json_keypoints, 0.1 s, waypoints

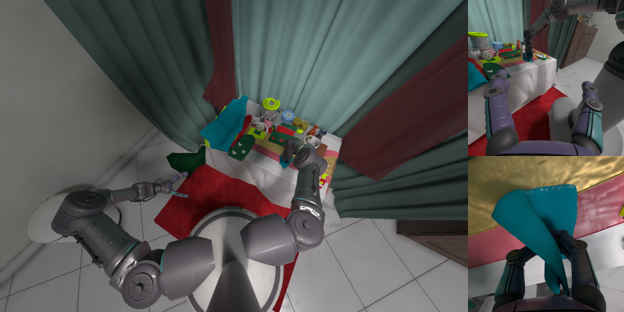R 363 -401 15, 1 -5 -100, -85 -53 2, 0, tips 0 -2 93, 8 6 96, -8 8 95. L 286 126 202, -7 -99 -7, -99 7 8, 83, tips 0 50 96, 8 -49 97, -8 -49 97. Camera 43 -16 823, 46 -12 -88, -25 -97 0
{"right": {"points": [361.8, -394.6, 134.8, 371.3, -395.8, 14.8, 354.3, -406.4, 15.2], "thumb": [0.0, -1.6, 93.0], "index": [7.6, 6.3, 96.1], "middle": [-7.6, 8.5, 94.6]}, "left": {"points": [294.3, 245.6, 209.9, 234.2, 129.7, 205.7, 336.9, 122.8, 197.4], "thumb": [0.0, 50.0, 96.0], "index": [7.6, -49.4, 96.7], "middle": [-7.6, -49.4, 96.7]}}

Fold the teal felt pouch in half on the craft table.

{"right": {"points": [361.6, -394.0, 146.9, 371.4, -395.9, 26.9, 354.4, -406.5, 27.4], "thumb": [0.0, 12.9, 83.5], "index": [7.6, -10.2, 87.6], "middle": [-7.6, -2.2, 89.4]}, "left": {"points": [294.4, 245.4, 209.8, 234.4, 129.4, 205.5, 337.0, 122.5, 197.2]}}
